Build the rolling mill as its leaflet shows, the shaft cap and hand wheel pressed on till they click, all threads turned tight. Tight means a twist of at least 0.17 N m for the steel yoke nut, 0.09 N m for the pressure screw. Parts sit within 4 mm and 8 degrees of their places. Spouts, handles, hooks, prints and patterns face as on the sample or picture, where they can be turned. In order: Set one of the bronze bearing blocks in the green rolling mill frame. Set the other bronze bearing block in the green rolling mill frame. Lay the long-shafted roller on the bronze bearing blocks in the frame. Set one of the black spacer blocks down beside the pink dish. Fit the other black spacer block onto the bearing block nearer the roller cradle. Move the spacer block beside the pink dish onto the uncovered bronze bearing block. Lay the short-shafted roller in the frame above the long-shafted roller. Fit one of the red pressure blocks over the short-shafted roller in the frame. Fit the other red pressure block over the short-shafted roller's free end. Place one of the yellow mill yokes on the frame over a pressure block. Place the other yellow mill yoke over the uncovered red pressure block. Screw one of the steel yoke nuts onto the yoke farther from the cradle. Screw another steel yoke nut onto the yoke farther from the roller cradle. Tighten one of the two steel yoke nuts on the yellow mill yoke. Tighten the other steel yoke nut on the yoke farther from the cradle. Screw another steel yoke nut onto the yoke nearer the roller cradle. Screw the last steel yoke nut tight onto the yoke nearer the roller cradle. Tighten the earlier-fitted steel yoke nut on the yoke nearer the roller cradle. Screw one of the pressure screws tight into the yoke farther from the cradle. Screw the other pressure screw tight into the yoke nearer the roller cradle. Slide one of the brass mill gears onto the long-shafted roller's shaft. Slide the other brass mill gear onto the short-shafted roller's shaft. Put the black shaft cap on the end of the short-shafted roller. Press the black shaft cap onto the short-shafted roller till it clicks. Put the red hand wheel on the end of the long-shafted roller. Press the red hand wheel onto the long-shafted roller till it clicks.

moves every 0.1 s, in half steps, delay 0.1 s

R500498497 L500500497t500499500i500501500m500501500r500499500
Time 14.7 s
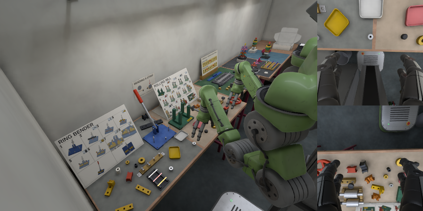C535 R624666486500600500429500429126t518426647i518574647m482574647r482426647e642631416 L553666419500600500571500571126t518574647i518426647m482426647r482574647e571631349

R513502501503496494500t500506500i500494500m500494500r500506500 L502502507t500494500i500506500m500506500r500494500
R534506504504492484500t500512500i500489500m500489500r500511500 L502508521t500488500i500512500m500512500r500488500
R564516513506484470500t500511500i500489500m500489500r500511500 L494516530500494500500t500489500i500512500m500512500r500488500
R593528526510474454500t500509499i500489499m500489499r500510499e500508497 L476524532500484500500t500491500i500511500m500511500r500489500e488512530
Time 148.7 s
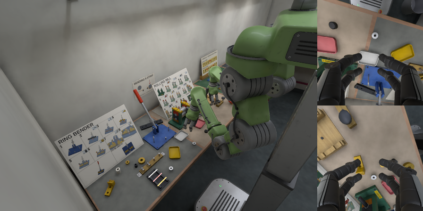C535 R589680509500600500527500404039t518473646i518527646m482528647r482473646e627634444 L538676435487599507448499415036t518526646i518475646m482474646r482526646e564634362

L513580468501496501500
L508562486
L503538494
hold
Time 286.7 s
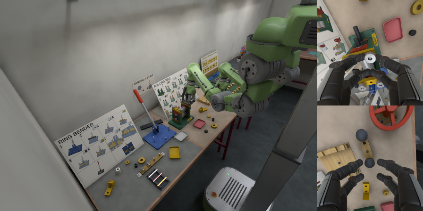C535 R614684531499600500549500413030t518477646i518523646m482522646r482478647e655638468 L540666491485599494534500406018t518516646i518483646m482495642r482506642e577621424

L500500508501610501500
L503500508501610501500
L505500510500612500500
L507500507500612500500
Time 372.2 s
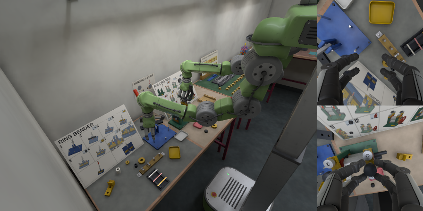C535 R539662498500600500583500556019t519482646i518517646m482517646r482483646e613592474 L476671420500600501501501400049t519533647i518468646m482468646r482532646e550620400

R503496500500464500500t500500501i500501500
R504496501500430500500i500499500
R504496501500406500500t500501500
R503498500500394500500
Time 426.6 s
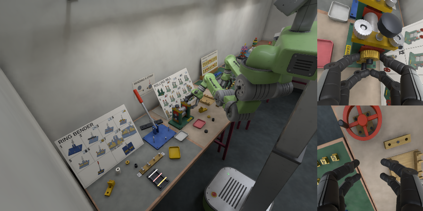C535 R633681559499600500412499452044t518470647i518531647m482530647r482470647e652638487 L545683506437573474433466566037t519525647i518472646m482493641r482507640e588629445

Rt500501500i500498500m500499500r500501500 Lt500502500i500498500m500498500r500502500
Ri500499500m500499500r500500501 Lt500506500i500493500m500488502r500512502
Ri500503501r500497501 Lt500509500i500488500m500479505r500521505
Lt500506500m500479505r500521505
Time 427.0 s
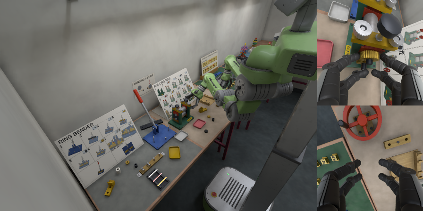C535 R633681559499600500412499452038t518472647i518527646m482527646r482473647e652638487 L545683506437573474433466566046t519530647i518468646m482487642r482514642e588629445

Lt500503500i500496500m500484503r500516503
Li500502500m500491501
Li500504500r500505501
R497500494500498500500 L504494498
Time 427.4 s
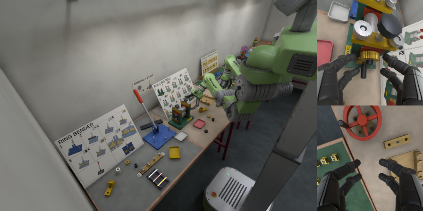C535 R633680559499600500412499452039t518472647i518527646m482527646r482473646e652638487 L545683505437573474433466566056t519534647i518462646m482467646r482533646e588629445

R485504489500494503500 L516482504
R471508481499488507500 L530462509m500499500
R455512469498482511500 L546440512
R445514460498476514500 L550422508501500496500
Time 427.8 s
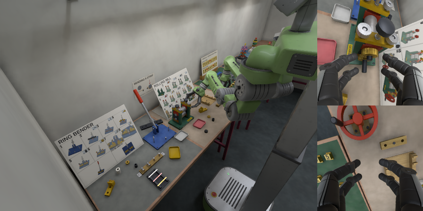C535 R628682557496600499416496447039t518472647i518527646m482527646r482472646e652639486 L549678507437573474433466566054t519534647i518465646m482466646r482534647e589627446

R440514453499472516500 L536412490504500490500
R439510448499472518500 L513414466505498483500
R437508444499472518500 L481430438508498477500
R440508441499472518500 L453448421509498476500
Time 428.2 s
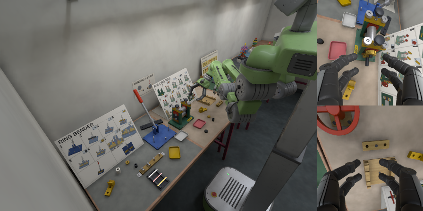C535 R615685547485599496429486431039t518472647i518527646m482527646r482472646e652642481 L556660504444580477430469565054t519534647i518465646m482466646r482534647e591618443

R444506440502472518500 L436468413509498476500
R445504441502472518500 L430480413509500476500
R448502441504472520500 L427490413508500477500
R451500438504472520500 L425496414508498477500
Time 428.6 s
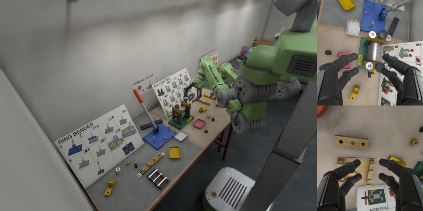C535 R603686535474596493447479418039t518472647i518527646m482527646r482472646e653645473 L543654487459590484426478563054t519534647i518465646m482466646r482534647e584617426

R454500435504472520500 L423502415508498477500
R454498435505472521500 L423506415506500479500
R456496432505474521500 L423512415508500480500
R458492431506474520500 L423518418508498480500
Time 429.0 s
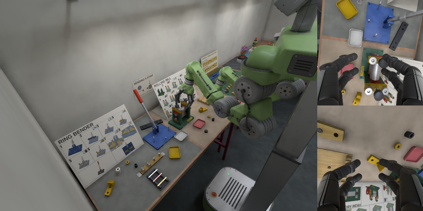C535 R592686521461592490468477408039t518472647i518527646m482527646r482472646e656648466 L527655470475596490422487562054t519534647i518465646m482466646r482534647e578623414

R459492429508474521500 L425524419508498480500
R461492428508474521500 L428532422506500481500
R465490426508476521500 L431544425506500481500
R468488426508476521500 L435554432506500484500
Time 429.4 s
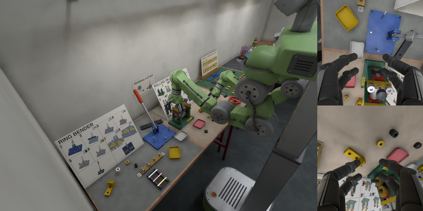C535 R583684506451586487490479403039t518472647i518527646m482527646r482472646e661650458 L512661453490599496421495561054t519534647i518465646m482466646r482534647e572625408

R469488425511476521500 L446566444507500487500
R470488423511476521500 L460572458505500491500
R472486422511478521500 L479562475
R474486422512478522500 L494542489500500500500
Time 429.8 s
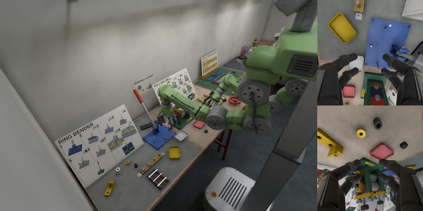C535 R575682490441579484509487401039t518472647i518527646m482527646r482472646e668651452 L501676442500600500420500561054t519534647i518465646m482466646r482534647e565631405

R482490423512480522500 L501520499
R486494430509482519500
R491502448506488514500
R495508468503492508500
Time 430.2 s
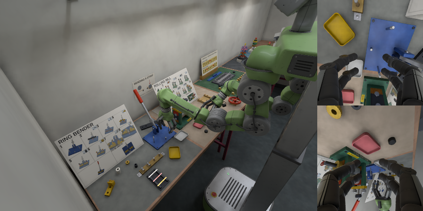C535 R571680474433572482524498403039t518472647i518527646m482527646r482472646e678652449 L501680442500600500420500561054t519534647i518465646m482466646r482534647e565635404

R498508485502496504500
hold
hold
hold
hold
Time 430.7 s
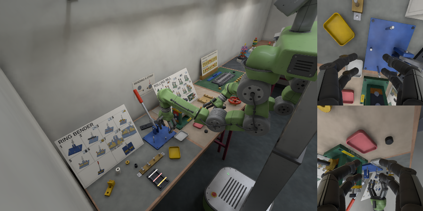C535 R570681472431570481526500403039t518472647i518527646m482527646r482472646e681652449 L501680442500600500420500561054t519534647i518465646m482466646r482534647e565635404

hold
L503498500
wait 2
L503500500
B496505500
B487515500
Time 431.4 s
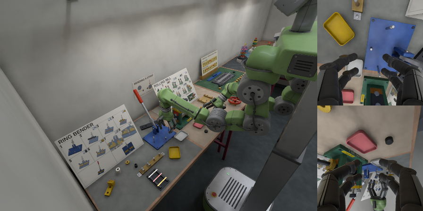C535 R570681472431570481526500403039t518472647i518527646m482527646r482472646e681652449 L501680442500600500420500561054t519534647i518465646m482466646r482534647e565635404

B478526500
B475530500
B479526500
B488514500
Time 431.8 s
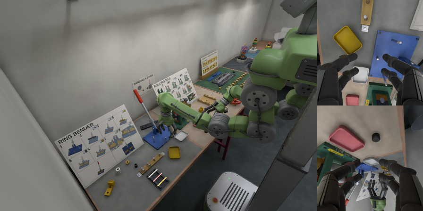C535 R569681458431570481526500403039t518472647i518527646m482527646r482472646e680652438 L500680428500600500420500561054t519534647i518465646m482466646r482534647e565635392

hold
hold
hold
hold
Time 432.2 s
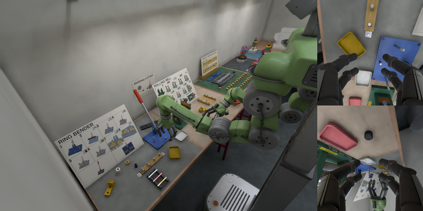C535 R569681456431570481526500403040t518472647i518527646m482527646r482472646e679652432 L500680427500600500421500561054t519534647i518465646m482466646r482534647e564635388

hold
hold
hold
hold
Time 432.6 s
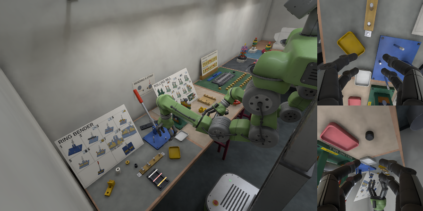C535 R569681455431570481526500403039t518472647i518527646m482527646r482472646e680652433 L500680425500600500420500561054t519534647i518465646m482466646r482534647e564635388

hold
hold
R501518501
R500538497
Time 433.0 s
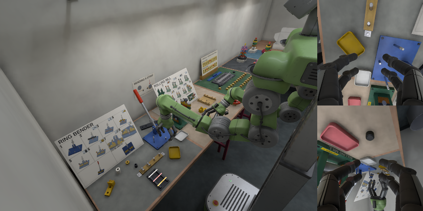C535 R569681456431570481526500403040t518472647i518527646m482527646r482472646e679652433 L499680426500600500420500561054t519534647i518465646m482466646r482534647e564635388

R498544496
R499540499
R501526501
R501508501
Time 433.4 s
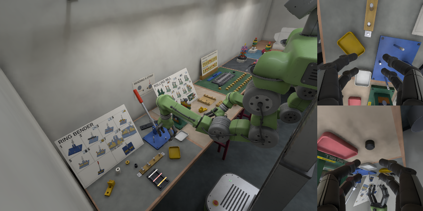C535 R568691455432570481526500403039t518472647i518527646m482527646r482472646e680653433 L499680426500600500420500561054t519534647i518465646m482466646r482534647e564635388

hold
hold
R501510496501500499500
R501524493
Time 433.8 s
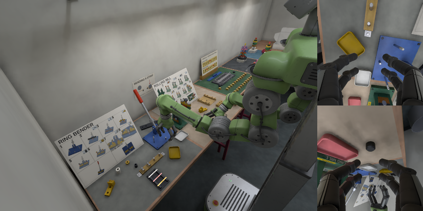C535 R568691456431570481526500403040t518472647i518527646m482527646r482472646e680654433 L500680426500600500420500561054t519534647i518465646m482466646r482534647e564635388

R501534496
R501536499
R504534498
R501524499
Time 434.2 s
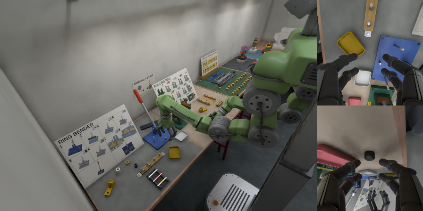C535 R568698455432571481526500403039t518472647i518527646m482527646r482472646e680654433 L499680426500600500420500561054t519534647i518465646m482466646r482534647e564635388

R501514499
hold
hold
Rt500503500i500498500m500498500r500503500
Rt500509500i500492500m500492500r500508500
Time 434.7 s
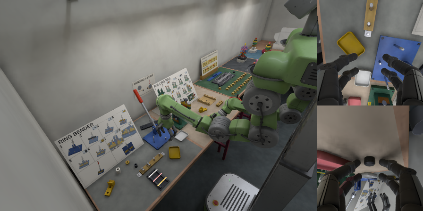C535 R568701455432571482526500403039t518472647i518527646m482527646r482473646e680655433 L499680426500600500420500561054t519534647i518465646m482466646r482534647e564635388

Rt500513500i500488500m500489500r500512500
R503500500t500508500i500488500m500489500r500511500
Rt500506500i500495500m500495500r500505500
Rt501502499i500498499m500499500r500501500
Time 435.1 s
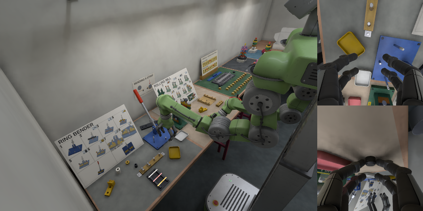C535 R568701455432571481526500403022t518482647i518520647m482516646r482484647e680655433 L500680426500600500420500561054t519534647i518465646m482466646r482534647e564635388

Rt501508497i500489496m500493497r500508497
Rt500514494i500481492m500485493r500516493
R501498499t500517492i500475489m500480490r500520490
R501480499i500476490m500486494r500514493
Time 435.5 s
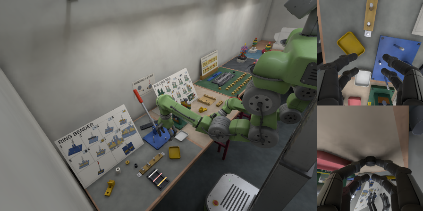C535 R568701455432571482526500403019t518484647i518519646m482507642r482494643e680655433 L499680426500600500420500561054t519534647i518465646m482466646r482534647e564635388

R500458503497502500500t500512496i500482494m500495499r500505499
R498444511490510496500t500508497i500488496m500501501r500499501
R498440520480518492500t500508498
R498452526473522491500i500488496
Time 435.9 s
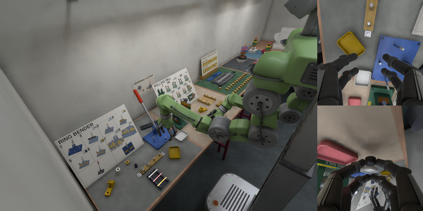C535 R568692457432571481521495402019t518484647i518519646m482507643r482493643e679654433 L500680426500600500420500561054t519534647i518465646m482466646r482534647e564635388

R495468528471524490500
R494480530471524490500i500489497
R494484530471524490500t500508497m500501500r500499500
R497488530471524490500i501490497
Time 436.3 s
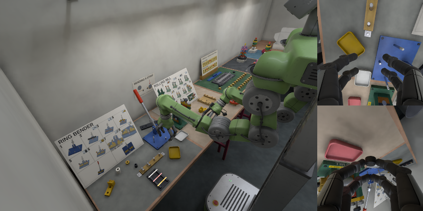C535 R567686463434572478503473404019t518484647i518519647m482508643r482493643e673653435 L499680426500600500420500561054t519534647i518465646m482466646r482534647e564635388

R497490530473524488500m500501501
R497492530473524488500t500507498i501490497m500501501
R495492528473524488500i501490497
R495494528473524488500
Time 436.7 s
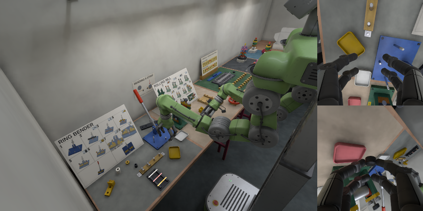C535 R566684469436572474483454413020t518484647i518519647m482509644r482492643e666653438 L500680426500600500420500561054t519534647i518465646m482466646r482534647e564635388

R495494528473526488500t500507497i501490497r500499501
R494494530474526487500i501491497m500501500
R497496530473524485500t500506498i501491498r500498501
R495496528473524485500i501491497
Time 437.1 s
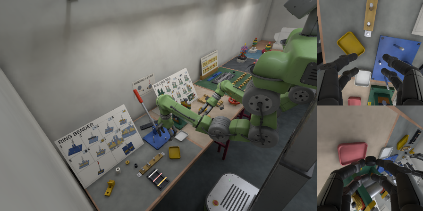C535 R564683475438573471463440429020t518484647i518519647m482510644r482491644e660651442 L499680426500600500420500561054t519534647i518465646m482466646r482534647e564635388

R495496528474524487500t500506498i501490497r500500499
R495496528474524487500i501490497
R497494530474526487500t500507497i501491497
R495494528475526485500i501490497m500499500
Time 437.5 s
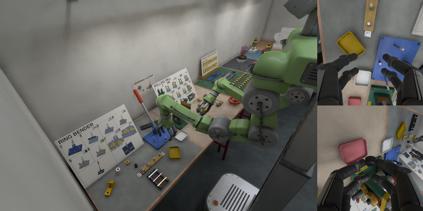C535 R563682482440573467446433450020t518484647i518519647m482510644r482491643e655650447 L499680426500600500420500561054t519534647i518465646m482466646r482534647e564635388

R494494530474526484500i501489496r500501500
R495496528474524484500t500508497i501488496m500498499r500502500
R495494528475524485500i501488496m500498499
R495494528475524485500i501488496
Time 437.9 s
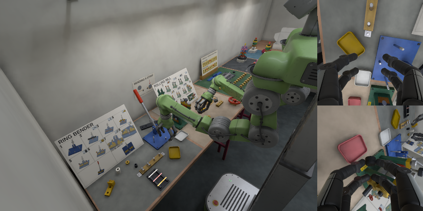C535 R562682488442573464431432475019t518484647i518519647m482509644r482492643e650647453 L499680426500600500420500561054t519534647i518465646m482466646r482534647e564635388

R494494527474526484500i501488496
R494496527475526483500i501489496
R495494528475524483500i502489496
R495494528477524484500i502489496
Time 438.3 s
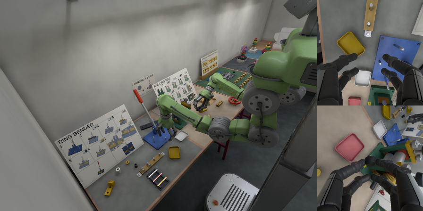C535 R560681494444573461421439501019t518484647i518519647m482508643r482493643e645644459 L500680426500600500420500561054t519534647i518465646m482466646r482534647e564635388

R494494527477526484500i502489497
R494494527475526483500i502489497
R494494527475524483500i502489497
R492494526477524481500i502489496
